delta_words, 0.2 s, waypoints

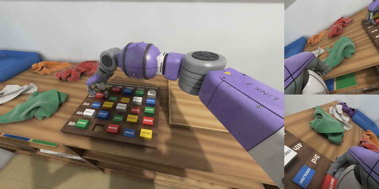R -213 364 370, 0 100 1, -98 0 19, 43, tips 14 17 124, 24 74 125, 6 75 125, -10 43 56. L -499 216 17, 0 100 0, 18 0 -98, 96, tips 15 12 123, 21 -106 124, 4 -106 125, -13 -107 122. Base. Head -10 44. Camera 1209, 0 70 72, 100 0 0

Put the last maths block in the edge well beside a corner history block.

R right 1 up 17 open 8t500497500i500505500m500504500r500499505 L right 0 tipaway 0i500500500 B500500500
